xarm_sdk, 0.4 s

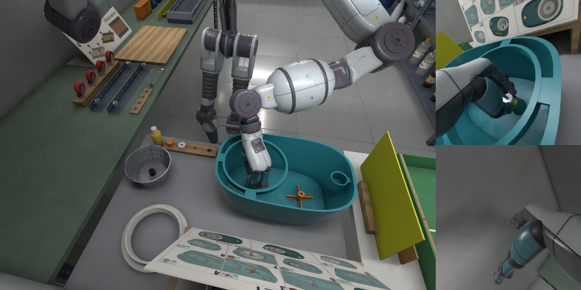R 727 -32 779, 68 60 -43, 70 -71 11, 119, tips 21 -14 152, 30 130 154, 6 130 155. L 568 325 85, 2 -1 -100, -64 -77 0, 17, tips 14 -39 153, 38 -71 155, 15 -81 154. Camera 973 386 749, -57 -26 -78, -38 92 -2
right.set_servo_cartesian([726.6, -32.1, 778.8, 165.6, -63.5, 57.4])
right.set_gripper_position(850)
right.move_thumb(21.3, -13.6, 151.9)
right.move_index(29.9, 129.6, 153.6)
right.move_middle(5.8, 130.3, 154.5)
left.set_servo_cartesian([568.3, 324.9, 84.6, -179.8, -1.4, -40.1])
left.set_gripper_position(122)
left.move_thumb(14.2, -38.9, 153.2)
left.move_index(38.5, -71.2, 154.9)
left.move_middle(15.3, -81.4, 154.4)

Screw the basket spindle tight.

right.set_servo_cartesian([726.4, -31.9, 778.8, 165.6, -63.5, 57.4])
right.move_thumb(21.2, -13.5, 151.9)
left.set_servo_cartesian([567.9, 325.4, 84.0, -179.7, -1.4, -40.1])
left.set_gripper_position(175)
left.move_thumb(14.2, -34.1, 153.4)
left.move_index(41.3, -75.9, 155.0)
left.move_middle(11.0, -83.9, 154.4)
